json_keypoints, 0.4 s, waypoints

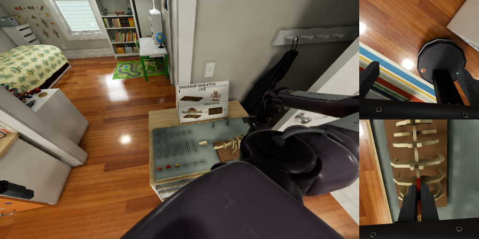R 159 -633 994, -1 0 -100, 87 -49 -1, 5. L 420 275 1220, 0 0 -100, 0 -100 0, 110. Base. Head -40 48. Camera 114 -52 1588, 51 -43 -75, -64 -77 0
{"right": {"points": [159.7, -633.6, 1114.4, 148.2, -626.9, 994.5, 169.9, -639.2, 994.3]}, "left": {"points": [420.4, 275.0, 1340.0, 420.3, 210.1, 1220.0, 420.2, 340.1, 1220.1]}, "base": [0.0, 0.0, 0.000], "head": [-0.697, 0.839]}

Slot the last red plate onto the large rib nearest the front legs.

{"right": {"points": [159.1, -633.2, 1119.3, 143.1, -624.0, 999.4, 173.9, -641.4, 999.2]}, "left": {"points": [420.4, 275.1, 1340.0, 420.3, 210.1, 1220.0, 420.3, 340.1, 1220.0]}, "base": [-0.1, -0.1, 0.000], "head": [-0.696, 0.839]}
